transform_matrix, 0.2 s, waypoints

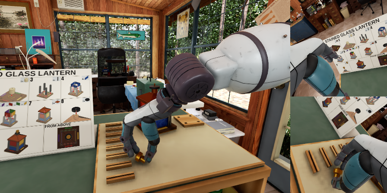R 635 -184 45, 0 1 -100, 95 32 0, 31, tips 21 33 153, 34 84 154, 9 83 154. L 740 171 348, 0 0 -100, -100 0 0, 119, tips 22 14 152, 30 -130 154, 6 -130 154. Base. Camera 319 20 311, 79 -55 -26, -57 -82 0
right matrix: -0.324 0.946 -0.004 0.635 0.946 0.324 0.005 -0.184 0.007 -0.002 -1.000 0.045; gripper: 0.031; thumb: 0.021 0.033 0.153; index: 0.034 0.084 0.154; middle: 0.009 0.083 0.154
left matrix: 0.000 -1.000 -0.001 0.740 -1.000 0.000 0.000 0.171 0.000 0.001 -1.000 0.348; gripper: 0.119; thumb: 0.022 0.014 0.152; index: 0.030 -0.130 0.154; middle: 0.006 -0.130 0.154
base: 0.000 0.000 0.000

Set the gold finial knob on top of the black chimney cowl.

right matrix: -0.331 0.944 -0.003 0.635 0.944 0.331 -0.004 -0.184 -0.003 -0.005 -1.000 0.039; gripper: 0.024; thumb: 0.021 0.035 0.153; index: 0.034 0.080 0.154; middle: 0.009 0.078 0.154
left matrix: 0.000 -1.000 0.000 0.739 -1.000 0.000 0.000 0.170 0.000 0.000 -1.000 0.348
base: 0.000 0.000 0.001
